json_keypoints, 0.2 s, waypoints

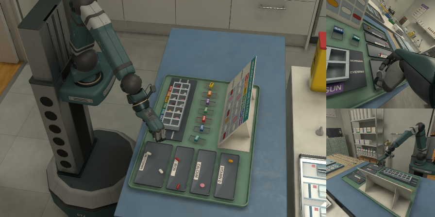R 467 -333 38, 5 -4 -100, 75 -66 7, 1, tips 18 34 106, 19 56 107, 7 44 68. Base. Camera 780 -1377 1275, -19 69 -70, 97 23 -3
{"arm": {"points": [460.8, -328.7, 157.5, 459.2, -326.6, 37.0, 474.9, -340.4, 38.4], "thumb": [17.7, 34.2, 106.0], "index": [18.6, 56.3, 107.5], "middle": [6.7, 43.9, 68.4]}, "base": [0.0, 0.0, 0.000]}

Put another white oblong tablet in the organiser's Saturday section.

{"arm": {"points": [450.8, -274.0, 158.4, 449.4, -272.3, 38.0, 465.3, -284.4, 39.3], "thumb": [17.7, 37.2, 105.0], "index": [18.6, 53.3, 106.4], "middle": [6.7, 43.9, 66.4]}, "base": [0.1, 0.0, -0.001]}
